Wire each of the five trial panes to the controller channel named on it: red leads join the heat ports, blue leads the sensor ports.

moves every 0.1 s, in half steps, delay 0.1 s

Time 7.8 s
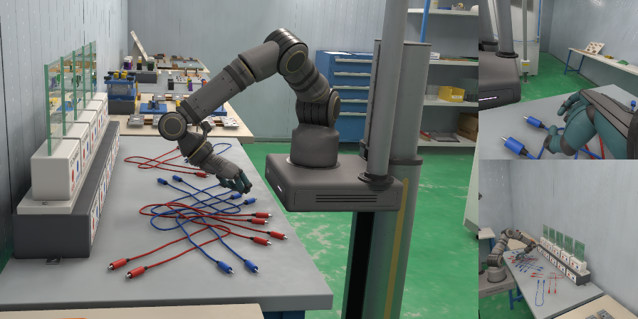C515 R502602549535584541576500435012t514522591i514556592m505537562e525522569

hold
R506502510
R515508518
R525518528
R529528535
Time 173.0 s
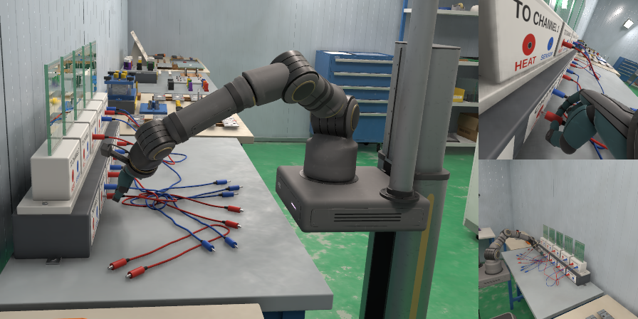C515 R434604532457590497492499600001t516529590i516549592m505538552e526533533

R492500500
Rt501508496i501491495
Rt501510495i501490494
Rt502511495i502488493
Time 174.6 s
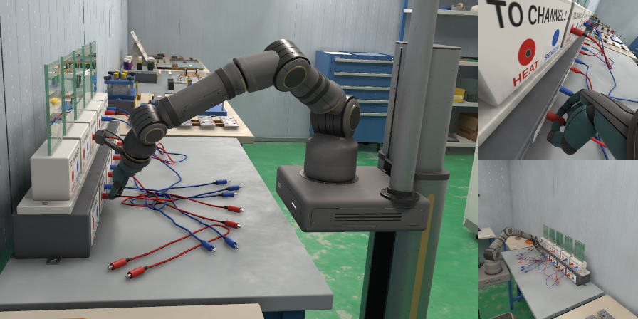C515 R432604531461590480492518598001t514530590i515548591m505538552e523527539

R490498498504500501500
R492498500462500496500
R489500502436500492500
R489498502454500494500
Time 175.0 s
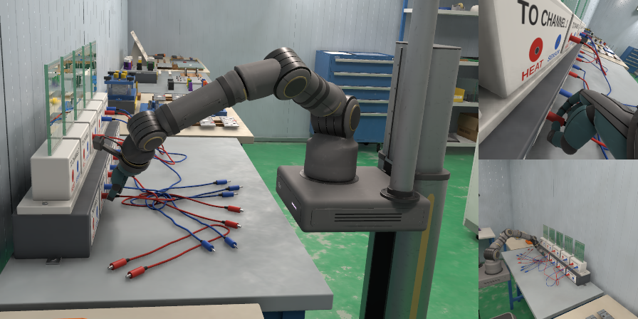C515 R431604531461590483492516598001t514530590i515548591m505538552e523531536

R490498500496500499500
R488498497538498506500
R488498497561498509500
R488498497557498510500
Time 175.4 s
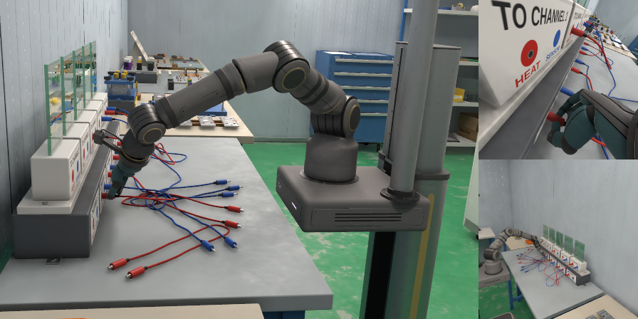C515 R431604531461590481492518598001t513530589i515548591m505538552e522528539

R488498497540500507500
R492498498
R496498501
R500498502
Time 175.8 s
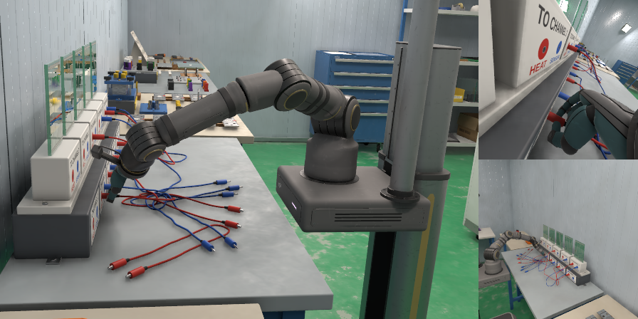C515 R431604531458591500492496600001t513530589i515548591m505538552e523537533

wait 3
Rt505518489i504483490
hold
Rt504514492i503487492
Rt501505498i501495498
R498498502t500499500i500500499
Rt500499500i500501500
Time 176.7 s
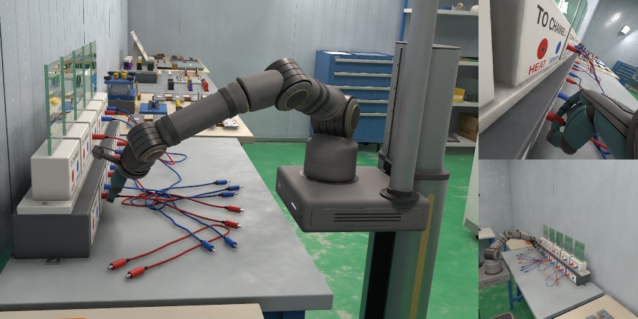C515 R431604531458591501492496600002t514528590i515549592m505538552e524536533

Rt500498500i500501499
R500494502498494500500t500498500i500501500
R503486503498486500500t500495501i499505499m500500502
R510472502495470497500t500495500i499506499m500499505
R518460504491456494500t501497500i500504500m500500506
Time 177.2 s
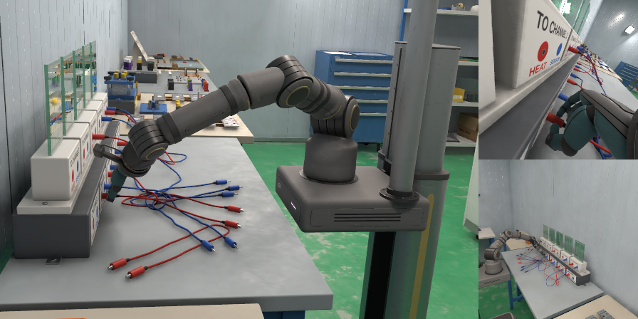C515 R431603531458591498487496599008t513524590i515553591m505538553e524535533

R526450504486438487500t501500500m500500505
R532446505483426482500t501502501i500498501m500500506
R538446504484418478500t500505500i500496500
R540448503485414476500i500495500
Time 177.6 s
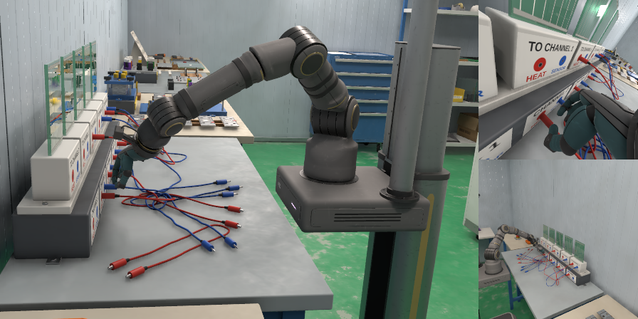C515 R436595531469593479455505589009t514524591i515555592m505537561e531520539

R543450501488410479500i500495500m500500501
R544452497492408482500i500495500
R546454496495406487500t500501500
R548458494496404491500t500502500i500498500
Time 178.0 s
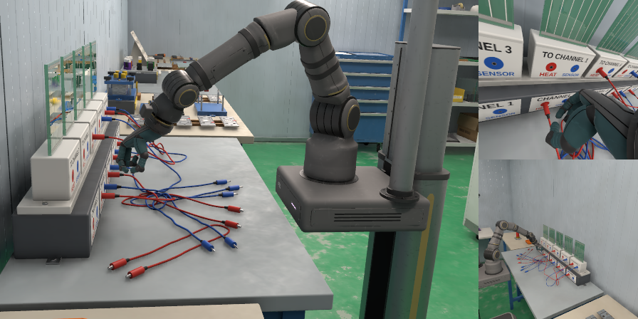C515 R444588530495593463419518556002t514528590i515549592m505537562e534505557

R550462495497402495500t500503500i500499500
R555468493494402501500t500499500
R557476494490404506500t501504498i501494497m500500499
R559484492486404509500t500501500i500499500m500499500
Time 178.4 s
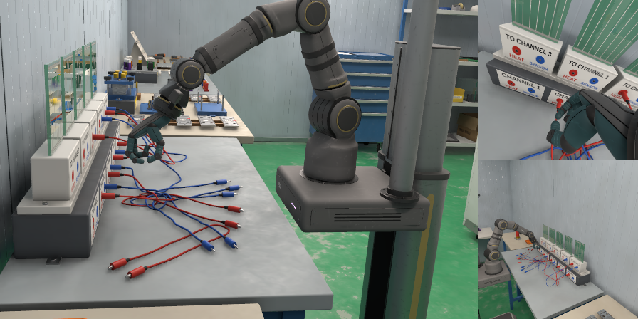C515 R453582529517592465402520506001t514529590i515548592m505537562e536499571

R561490491481406510500t501505498i501495498m500500499
R564496489475406511500t500501501i500502501m500500501
R568506488470408508500t500500501
R572514489466410507500
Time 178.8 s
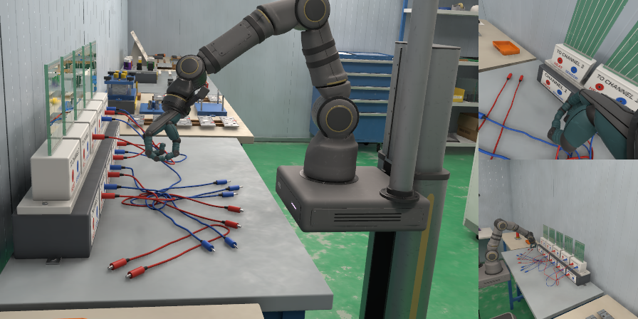C515 R464580528528591469412512454000t515532590i516545591m505536562e537498579

R583530487469416501500
R592548483472426496500
R598570482481450494500
R596586482490472492500
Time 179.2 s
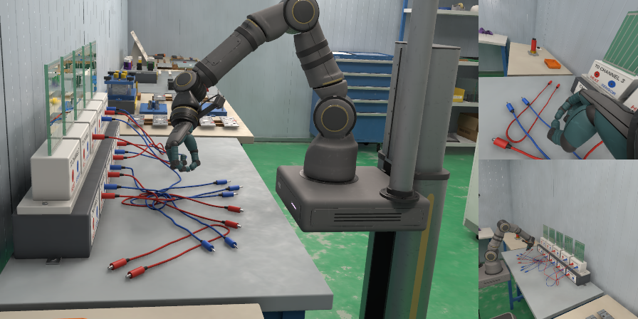C515 R478586525541586471441501419000t515532590i516547591m505536563e532500584

R581586487
R562576489499496496500
R538554494498500498500
R521534496
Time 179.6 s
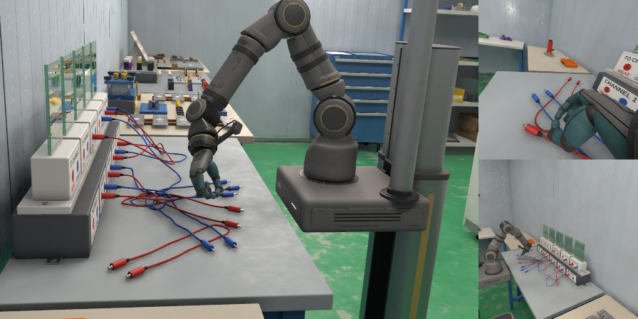C515 R491600523546584472448500415000t515532590i516547591m505536563e526503585

hold
R502506498
hold
hold
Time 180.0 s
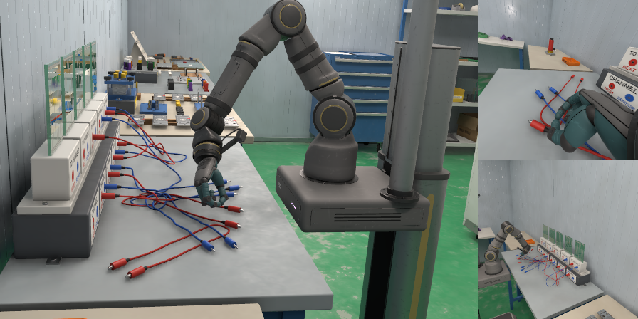C515 R493602522546584471447500415000t515532590i516547591m505536563e525504586

hold
R509502496
R521508490
R528522486
R530532484500502500500t500497500i499503500
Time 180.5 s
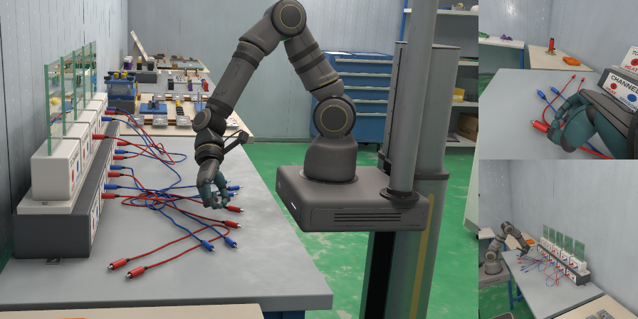C515 R495604521546584471447500415000t515532590i516547591m505536563e525504585

R521534488t500493500i499507500
R511528494
R502518498
R500514500
